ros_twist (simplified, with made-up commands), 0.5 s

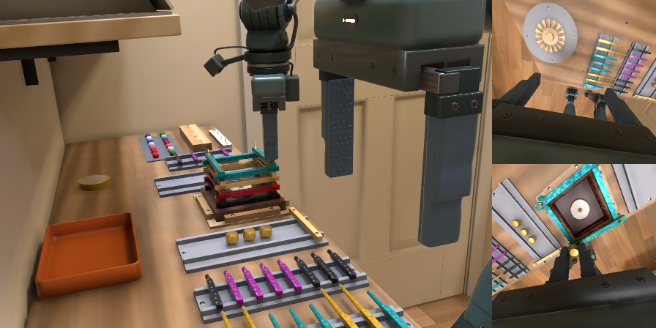R 465 -220 100, 0 0 -100, -33 -94 0, 17. L 532 207 201, 0 0 -100, 0 -100 0, 110. Base. Camera 695 470 322, -25 -91 -32, -96 28 -6

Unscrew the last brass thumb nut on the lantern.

right_twist: {linear: {x: -0.001, y: -0.001, z: 0.001}, angular: {x: 0.00, y: 0.00, z: 2.25}}
right_gripper: {position: 0.009}
left_twist: {linear: {x: 0.000, y: 0.000, z: 0.000}, angular: {x: 0.00, y: 0.00, z: 0.00}}
left_gripper: {position: 0.110}
cmd_vel: {linear: {x: 0.000, y: 0.000}, angular: {z: 0.000}}
